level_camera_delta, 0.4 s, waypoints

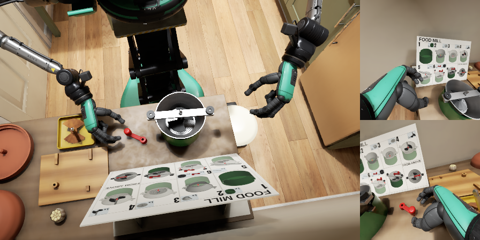R -203 757 257, 76 64 -14, -18 0 -98, 44, tips 15 17 125, 24 76 125, 7 76 125, -10 40 66, -22 39 60. L 204 612 289, -70 70 -14, -20 0 98, 44, tips 15 -17 124, 23 -76 125, 6 -76 125, -10 -40 66, -21 -39 60. Base. Camera 800, 0 93 36, 100 0 0

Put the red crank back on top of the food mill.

R504503499500500500497t500503500i500498500m500497500r500500500l500500499 L500500500500500500499t500500500i500500500m500500500r500500500l500500499 B500500500
